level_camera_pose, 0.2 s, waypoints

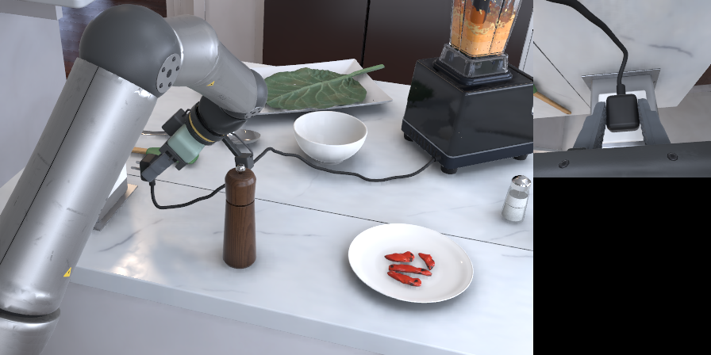R -168 604 989, -65 73 20, -29 0 -96, 35. Camera 1618, 2 53 85, 100 -3 0
R458651497435573520471500404035

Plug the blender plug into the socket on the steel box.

R454654499434573519471500404026
